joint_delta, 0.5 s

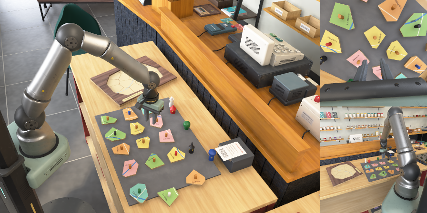R joints 38 28 -9 106 6 47 -51, 390 -352 126, 0 1 -100, -1 100 1, 30. Torso joints 505. Base. Camera -535 -923 1134, 66 37 -65, 50 -87 1

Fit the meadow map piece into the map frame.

R607626505345511526398500 B500500500
